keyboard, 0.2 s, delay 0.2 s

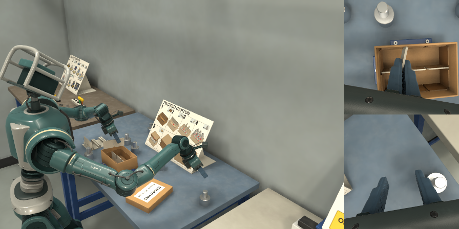R 149 834 1237, 52 84 16, 30 0 -95, 46. L -290 826 1526, 35 93 15, 38 0 -92, 2. Base. Camera 958, 0 40 92, 100 -1 0

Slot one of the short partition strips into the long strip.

L> d14 f1 s16 q3 x2
